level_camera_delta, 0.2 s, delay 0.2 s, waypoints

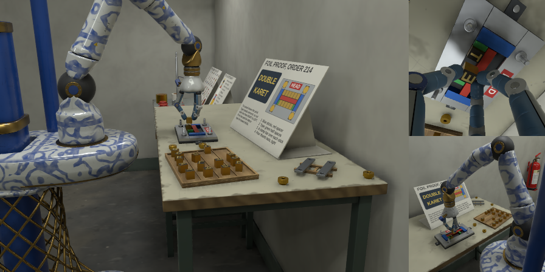R -48 289 1342, -1 100 -1, 99 1 14, 14, tips 0 -28 146, 7 4 147, -7 4 147. Base. Camera 359, 0 26 96, 100 2 0

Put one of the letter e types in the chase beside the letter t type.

R500504500501500500486t500508498i498495498m503495498 B500500500
